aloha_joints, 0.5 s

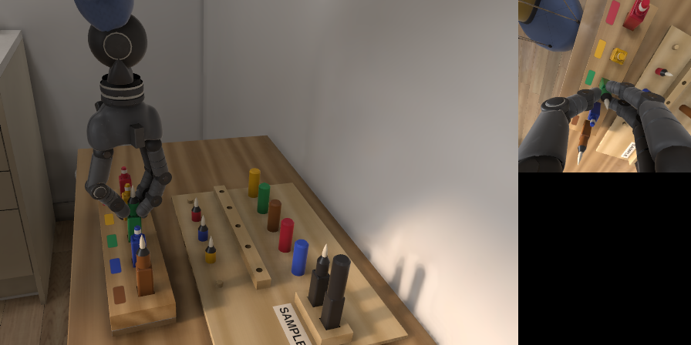R joints 115 23 -110 123 -69 13 156, 594 -16 111, 0 0 -100, 84 55 0, 5, tips 0 -16 177, 15 11 177, -15 11 177. Torso joints 592. Camera 718 -651 517, 11 87 -47, 99 -9 6
[2.003, 0.400, -1.926, 2.154, -1.206, 0.232, 2.718, 0.03, 0.000, -0.016, 0.177, 0.015, 0.011, 0.177, -0.015, 0.011, 0.177, 0.592]

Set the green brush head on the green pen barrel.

[2.003, 0.401, -1.926, 2.154, -1.206, 0.232, 2.717, 0.09, 0.000, -0.021, 0.177, 0.015, 0.016, 0.177, -0.015, 0.016, 0.178, 0.592]
